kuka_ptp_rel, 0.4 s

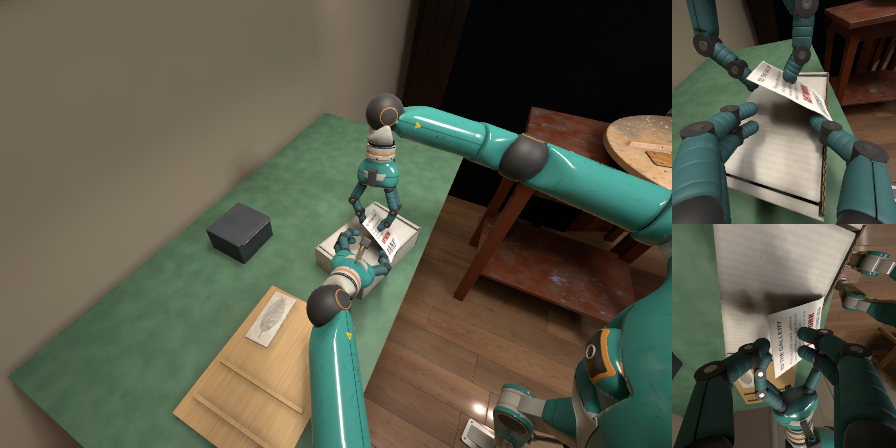R joints 116 32 -54 44 -86 104 32, 623 -41 142, -16 25 -96, -98 -17 12, 30, tips 0 -24 145, 12 23 147, -12 23 147. L joints 85 58 -54 90 -55 38 -156, 605 6 107, 20 -91 -38, -97 -12 -22, 57, tips 0 38 145, 12 -37 147, -12 -36 147. Torso joints 384. Base. Camera 421 409 641, 38 -57 -73, -81 -58 2

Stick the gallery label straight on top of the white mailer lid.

R: PTP_REL {A1 0.29, A2 0.00, A3 0.00, A4 -0.48, A5 0.03, A6 0.24, A7 -0.30}
R: GRIP(28.0)
R: SET_thumb({thumb_x 0.0, thumb_y 2.0, thumb_z -0.5})
R: SET_index({index_x 0.0, index_y -2.4, index_z -0.5})
R: SET_middle({middle_x 0.0, middle_y -1.8, middle_z -0.3})
L: GRIP(57.5)
L: SET_thumb({thumb_x 0.0, thumb_y -0.1, thumb_z 1.1})
